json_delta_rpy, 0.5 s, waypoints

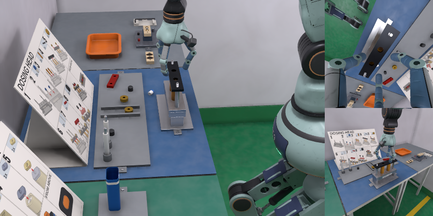R 384 -66 165, 2 0 -100, 100 5 2, 64, tips 0 -42 146, 34 20 146, -34 20 146. Camera 457 1102 811, -3 -82 -56, -100 3 1

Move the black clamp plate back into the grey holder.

{"arm": {"position": {"x": 0.2, "y": 0.9, "z": -3.1}, "rotation": {"roll": 0.4, "pitch": 1.1, "yaw": -0.1}, "grip": 0.46, "thumb": {"thumb_x": 0.0, "thumb_y": 0.2, "thumb_z": 0.0}, "index": {"index_x": 1.7, "index_y": 0.5, "index_z": 0.4}, "middle": {"middle_x": -0.8, "middle_y": 0.5, "middle_z": 0.5}}}
